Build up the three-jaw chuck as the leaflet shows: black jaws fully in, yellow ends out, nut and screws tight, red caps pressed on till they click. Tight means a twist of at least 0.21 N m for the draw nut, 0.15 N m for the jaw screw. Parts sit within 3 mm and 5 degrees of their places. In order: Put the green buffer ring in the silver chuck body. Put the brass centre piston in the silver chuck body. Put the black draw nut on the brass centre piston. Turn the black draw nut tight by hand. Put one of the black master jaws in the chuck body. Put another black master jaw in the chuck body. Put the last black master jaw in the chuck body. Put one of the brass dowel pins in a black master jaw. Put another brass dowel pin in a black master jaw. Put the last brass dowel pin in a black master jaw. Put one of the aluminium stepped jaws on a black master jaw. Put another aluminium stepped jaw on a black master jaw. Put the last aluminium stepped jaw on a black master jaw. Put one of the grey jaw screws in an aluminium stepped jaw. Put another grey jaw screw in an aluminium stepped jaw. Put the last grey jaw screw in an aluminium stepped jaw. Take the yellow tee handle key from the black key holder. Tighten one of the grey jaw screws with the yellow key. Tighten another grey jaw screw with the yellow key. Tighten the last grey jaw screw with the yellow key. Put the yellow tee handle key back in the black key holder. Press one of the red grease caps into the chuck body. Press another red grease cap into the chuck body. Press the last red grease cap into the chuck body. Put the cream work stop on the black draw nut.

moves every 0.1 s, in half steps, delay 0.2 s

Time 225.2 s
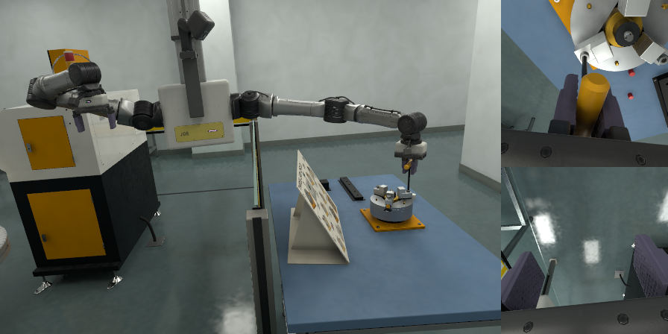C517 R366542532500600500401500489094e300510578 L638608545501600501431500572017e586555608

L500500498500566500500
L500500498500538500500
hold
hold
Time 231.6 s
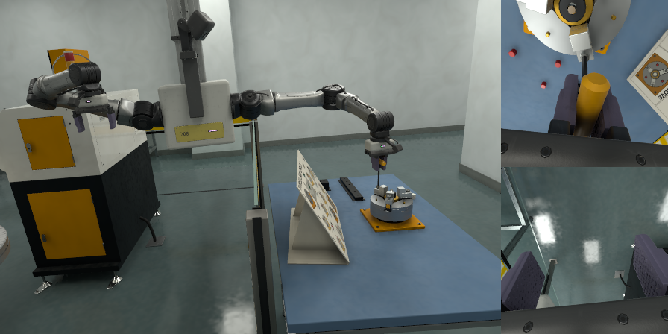C517 R366542532500600500401500488094e300510578 L615607559500600501400500500017e589544634

L500500500498614500500
L500500498500614500500
L500500498500614500500
L500500498500614500500
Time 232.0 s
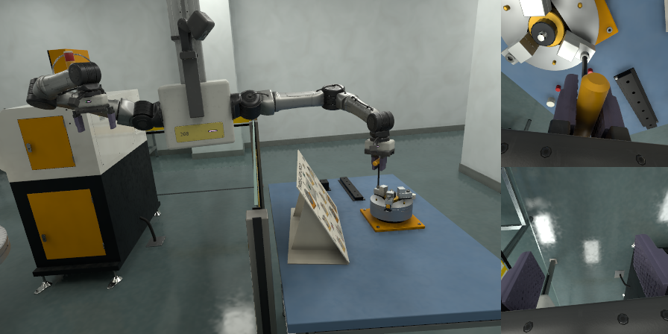C517 R366542532500600500401500489094e300510578 L615607559500600500442500581017e589543634

L500500500498614500500
L500500498498614500500
L500500498500614500500
L498500499500614500500
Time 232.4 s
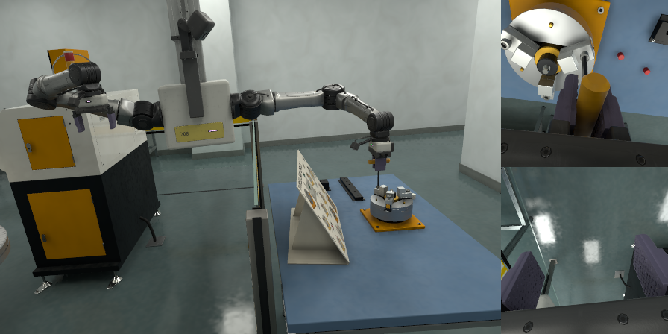C517 R366542532500600500401500489094e300510578 L615607558500600500511500599017e589543634

L498500500498610500500
L500500500498590500500
L500498500500566500500
L500494500500536500500
